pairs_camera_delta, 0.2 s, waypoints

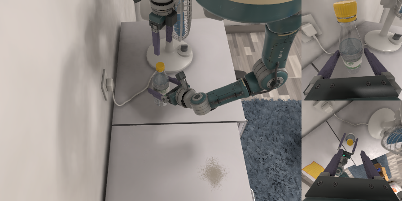R 39 -179 914, 5 58 82, 57 -69 45, 58. L 35 -59 1086, -54 -31 78, 78 -54 33, 80. Camera 1813, -6 -58 -82

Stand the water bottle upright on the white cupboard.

L: position x=+4 y=+1 z=-5
